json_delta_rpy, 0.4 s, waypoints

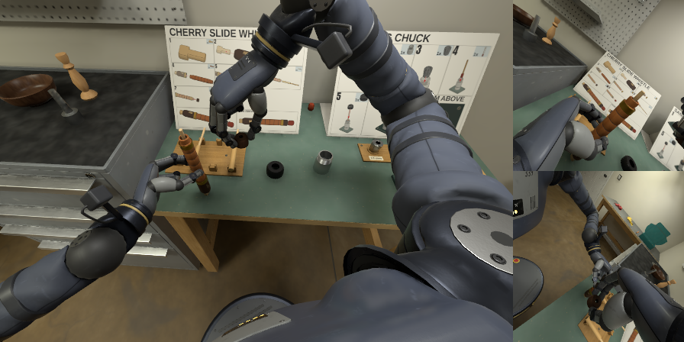R 382 -135 1079, 3 -3 -100, 13 99 -2, 19, tips 16 30 124, 23 65 125, 6 63 125, -10 42 56, -22 42 51. L 440 -39 977, 12 -96 -25, -99 -12 -1, 20, tips 15 -30 124, 23 -65 125, 7 -65 125, -10 -43 56, -22 -42 51. Base. Camera 118 -34 1336, 55 -28 -79, -45 -89 0

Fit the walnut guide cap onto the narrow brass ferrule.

{"right": {"position": {"x": 51.7, "y": 93.6, "z": 45.3}, "rotation": {"roll": 0.6, "pitch": -1.2, "yaw": -23.5}, "grip": 0.04, "thumb": {"thumb_x": 0.7, "thumb_y": 9.3, "thumb_z": -2.9}, "index": {"index_x": -0.7, "index_y": -4.3, "index_z": -1.1}, "middle": {"middle_x": -0.1, "middle_y": -4.7, "middle_z": -1.6}, "ring": {"ring_x": -0.5, "ring_y": -0.5, "ring_z": 0.5}, "little": {"little_x": 0.6, "little_y": -0.8, "little_z": 0.6}}, "left": {"position": {"x": -0.2, "y": 0.4, "z": 0.0}, "grip": 0.05, "thumb": {"thumb_x": 0.9, "thumb_y": -8.7, "thumb_z": -2.4}, "index": {"index_x": 0.1, "index_y": 3.3, "index_z": -1.5}, "middle": {"middle_x": -0.7, "middle_y": 5.9, "middle_z": -1.9}, "ring": {"ring_x": -0.1, "ring_y": -0.3, "ring_z": -0.1}, "little": {"little_x": 0.6, "little_y": 0.8, "little_z": 0.7}}}
